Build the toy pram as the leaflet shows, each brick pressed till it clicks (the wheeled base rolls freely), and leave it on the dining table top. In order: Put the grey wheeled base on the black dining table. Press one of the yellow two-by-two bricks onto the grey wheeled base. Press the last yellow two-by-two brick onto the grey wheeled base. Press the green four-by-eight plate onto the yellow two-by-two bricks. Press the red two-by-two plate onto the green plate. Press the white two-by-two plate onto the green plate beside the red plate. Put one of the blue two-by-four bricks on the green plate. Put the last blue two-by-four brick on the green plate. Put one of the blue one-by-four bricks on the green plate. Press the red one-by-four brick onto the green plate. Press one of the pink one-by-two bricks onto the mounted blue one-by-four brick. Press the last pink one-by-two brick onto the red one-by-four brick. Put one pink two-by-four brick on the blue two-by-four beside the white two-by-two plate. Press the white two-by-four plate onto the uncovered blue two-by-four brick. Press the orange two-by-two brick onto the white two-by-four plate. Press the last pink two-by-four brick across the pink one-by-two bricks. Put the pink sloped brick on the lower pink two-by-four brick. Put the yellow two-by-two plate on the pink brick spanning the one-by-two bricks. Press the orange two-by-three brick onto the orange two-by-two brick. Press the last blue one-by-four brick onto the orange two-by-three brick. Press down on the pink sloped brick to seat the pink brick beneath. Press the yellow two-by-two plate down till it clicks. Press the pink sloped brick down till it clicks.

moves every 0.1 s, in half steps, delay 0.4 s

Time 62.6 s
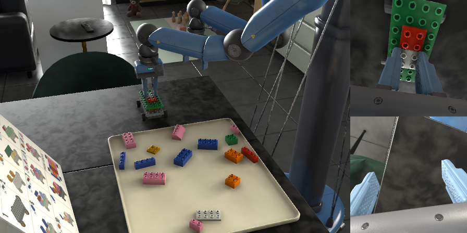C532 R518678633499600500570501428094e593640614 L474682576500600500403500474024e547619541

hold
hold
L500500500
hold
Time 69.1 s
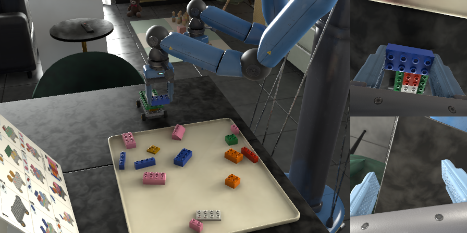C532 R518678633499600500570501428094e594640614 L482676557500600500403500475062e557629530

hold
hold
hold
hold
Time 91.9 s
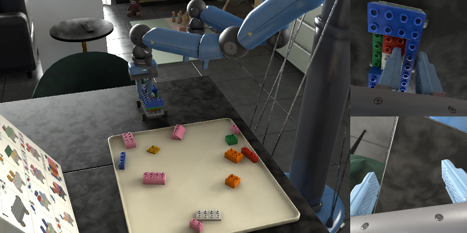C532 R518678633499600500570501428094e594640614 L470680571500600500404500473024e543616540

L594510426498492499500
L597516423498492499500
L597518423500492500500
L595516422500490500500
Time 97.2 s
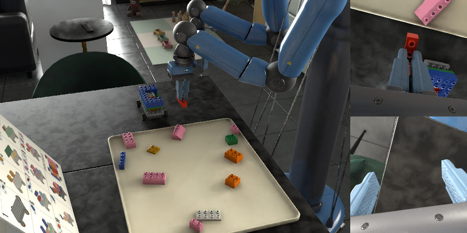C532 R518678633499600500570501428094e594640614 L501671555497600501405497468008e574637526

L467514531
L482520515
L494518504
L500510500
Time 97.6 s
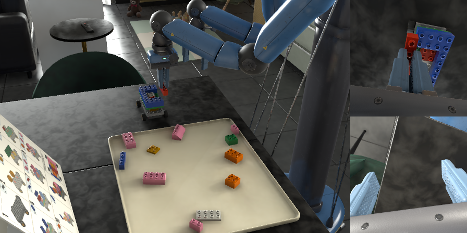C532 R518678633499600500570501428094e594640614 L486669570501600500404501473008e556627536

hold
hold
hold
hold
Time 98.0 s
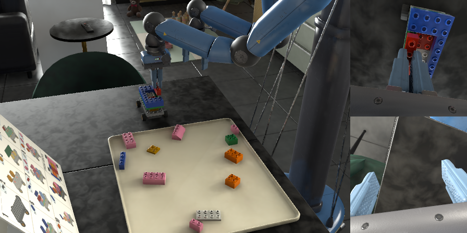C532 R518678633499600500570501428094e594640614 L481672574500600500404500473008e552623539

L500502500
hold
L500504500
L500506500
L503508499
L502508501
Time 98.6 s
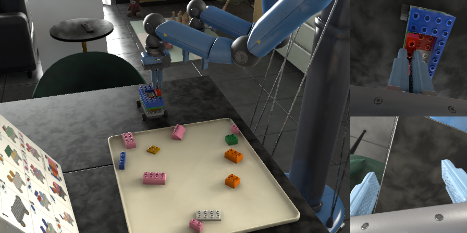C532 R518678633499600500570501428094e593640614 L481673574500600500404500473008e552624539

L500504500
hold
hold
hold
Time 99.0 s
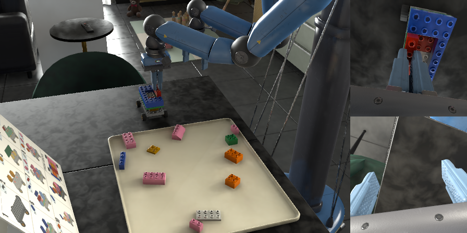C532 R518678633499600500570501428094e593640614 L481674574500600500404500473008e552624539

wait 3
L502504501
L504510501
L504510501
L500506500
L498504499
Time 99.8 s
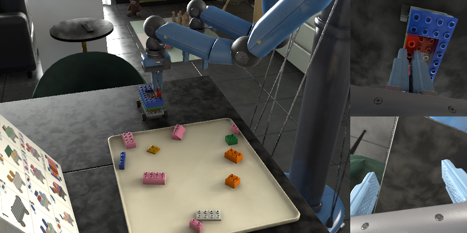C532 R518678633499600500570501428094e593640614 L481675574500600500404500473008e552624539

L498504499
L498504499
L501504498
L503508499
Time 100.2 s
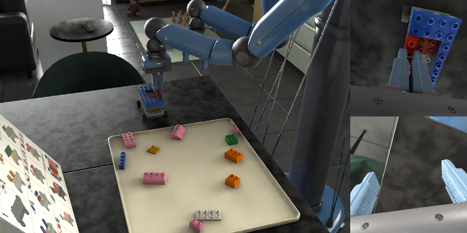C532 R518678633499600500570501428094e594640614 L481677574500600500404500473008e553624539

L503514499
L504518499
L505522497
hold
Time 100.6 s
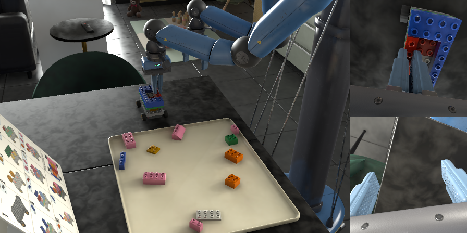C532 R518678633499600500570501428094e594640614 L481678574500600500404500473008e552624539

hold
L503508499
L500502500
L500500500
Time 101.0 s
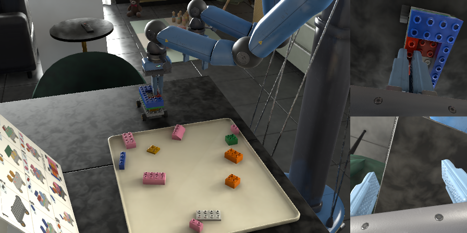C532 R518678633499600500570501428094e594640614 L481679574499600500404499473008e553624539

hold
hold
hold
hold
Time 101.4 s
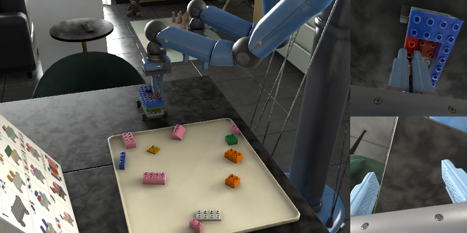C532 R518679633499600500570501428094e594640614 L481679574500600500404500473008e553624539

hold
L500500500500500500510
L500500500500500500509
hold
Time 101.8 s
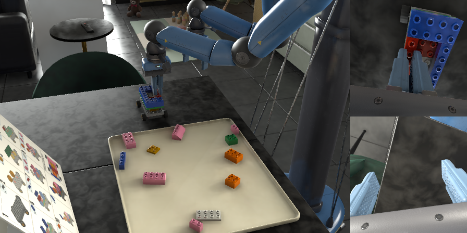C532 R518678633499600500570501428094e593640614 L481679574500600500404500473008e553624539

hold
hold
hold
hold
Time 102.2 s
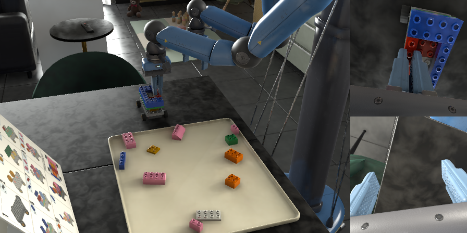C532 R518678633499600500570501428094e593640614 L481679574500600500404500473008e553624539

hold
L502490501
L501480496
L504478480500498500500
L508480456500496500505
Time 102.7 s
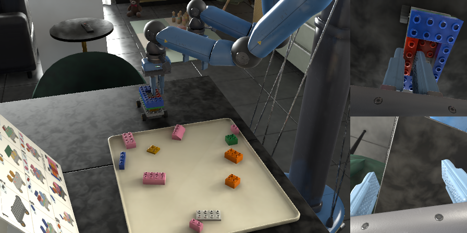C532 R518678633499600500570501428094e593640614 L481679574500600500404500473017e553624539

L516490425500494500500
L520500401500490500500
L522506389500488500500
L523508385498486499500
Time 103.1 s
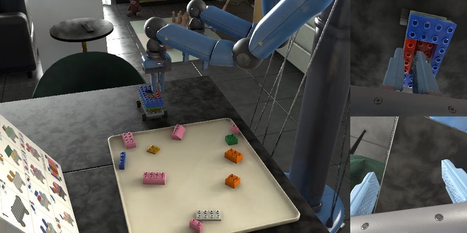C532 R518678633499600500570501428094e593640614 L482675571500600500404500472017e553625538

L526510384498486499500
L523508385500484500500
L523508385500482500500
L523508385498482499500
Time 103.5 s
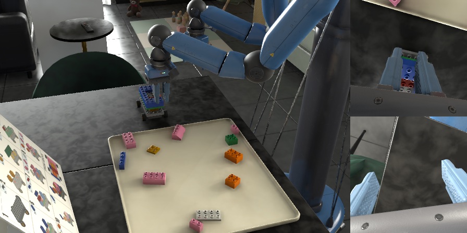C532 R518678633499600500570501428094e593640614 L486675550500600501406500465022e560631528

L523508385498482499500
L523508385498482499500
L523508385498480499500
L523508385498480499500
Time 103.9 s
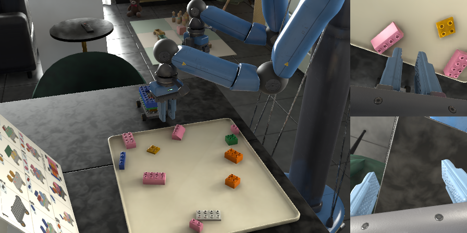C532 R518678633499600500570501428094e593640614 L491677524500600501411500453022e568636518

L523508385500480500500
L523506385500482500500
L523506385498482499500
L523508385498482499500
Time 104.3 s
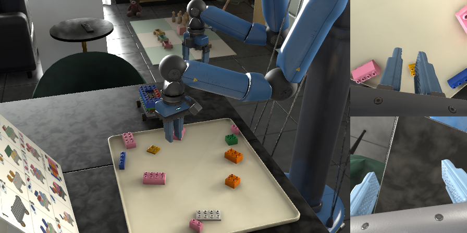C532 R518678633499600500570501428094e593640614 L497679499500600500419500441022e573638511

L523508385498482499500
L523506385498484499500
L523506385498486499500
L522506387498488499500
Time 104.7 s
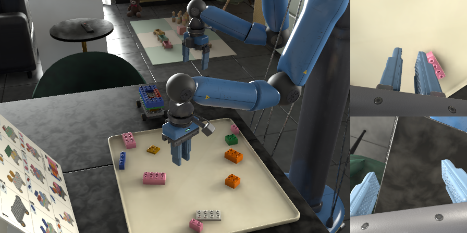C532 R518678633499600500570501428094e593640614 L502680474500600501428501430022e574637504

L519506399498490499500
L516506415499492502500
L512504439499494502500
L509500461498496499500
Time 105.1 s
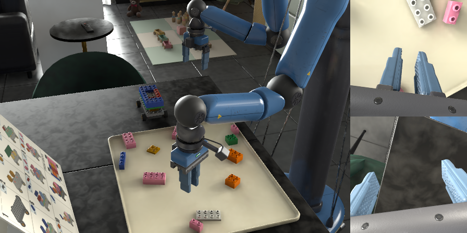C532 R518678633499600500570501428094e593640614 L507682449500600501437501422022e572635495

L504498480
L500498494
hold
hold
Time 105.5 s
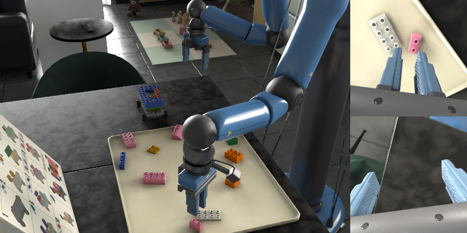C532 R518678633499600500570501428094e593640614 L510683432500600501441500419022e569631486

L500514500
L498528499500502500500
L498538499
L496540499499504502500
L498532499
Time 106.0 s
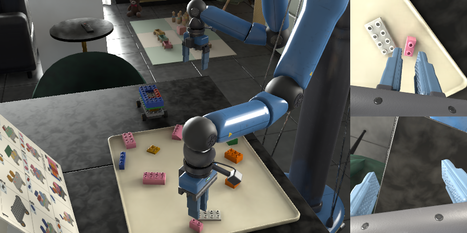C532 R518678633499600500570501428094e594640614 L510683431500600500442500419022e569631485

L500522500500500500478
L502512501
L500504500
L500502500
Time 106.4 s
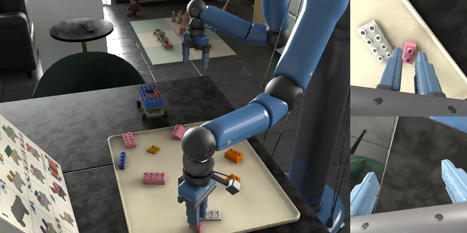C532 R518678633499600500570501428094e594640614 L510691430500600500440500420022e569631484

hold
hold
hold
hold
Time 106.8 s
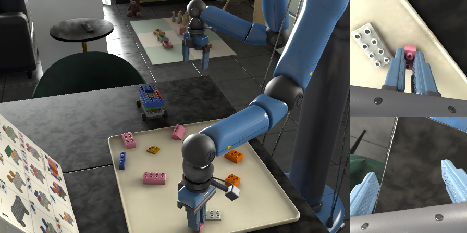C532 R518678633499600500570501428094e593640614 L510694430500600500440500420014e568630484

L499486502
L497470508
L494462525500502500500
L488462549500504500500
L479470575500508500500
L472482596500510500500
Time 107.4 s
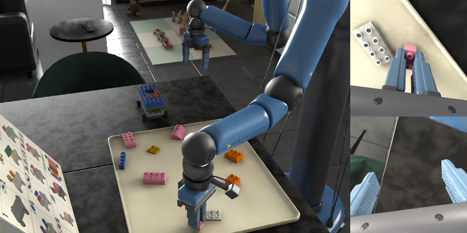C532 R518678633499600500570501428094e594640614 L510692430500600500440500420014e569630484

L469486608500512500500
L467486611502514501500
L467486613502514501500
L467486613502516501500
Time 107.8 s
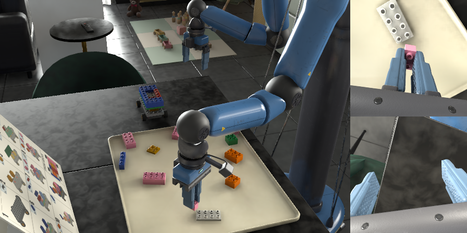C532 R518678633499600500570501428094e593640614 L506685443500600499437499422014e570633490

L469486614503518499500
L467486613501518498500
L466486615500518500500
L466484615502518501500
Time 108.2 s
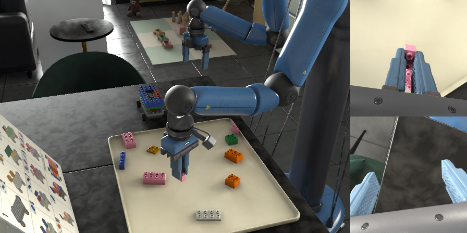C532 R518678633499600500570501428094e593640614 L499682468500600499429499429014e571636500

L467484613502518501500
L467486611502520501500
L469486614502520501500
L467484613502518501500
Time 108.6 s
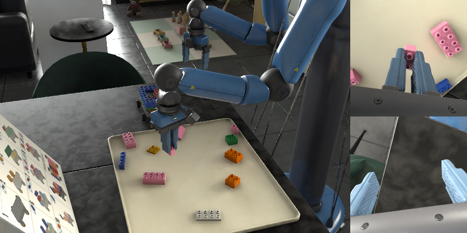C532 R518678633499600500570501428094e594640614 L492679493500600499420500440014e569636507

L467484613500518500500
L467486613500518500500
L469486614502516501500
L469484614502514501500
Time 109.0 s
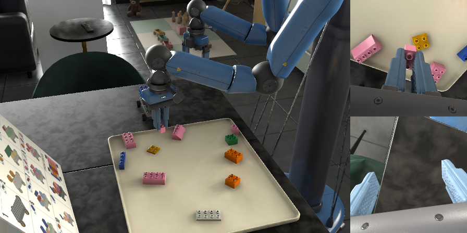C532 R518678633499600500570501428094e594640614 L485675518500600500412500452014e564634515

L467484611502514501500
L468484610502512501500
L471486600500510500500
L476490587500508500500
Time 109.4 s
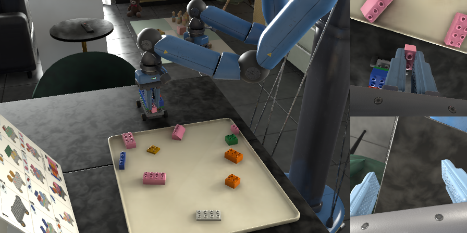C532 R518678633499600500570501428094e594640614 L478672543500600500407500464014e555629524

L482500568
L486510548502502501500
L492518525
L497520508
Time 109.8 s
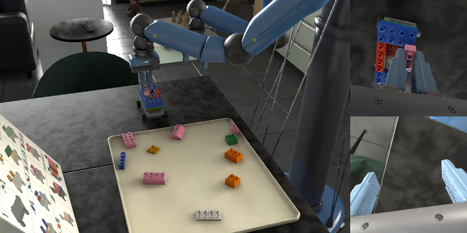C532 R518678633499600500570501428094e594640614 L471670566501600499404500472014e546620536

hold
hold
hold
L500504500
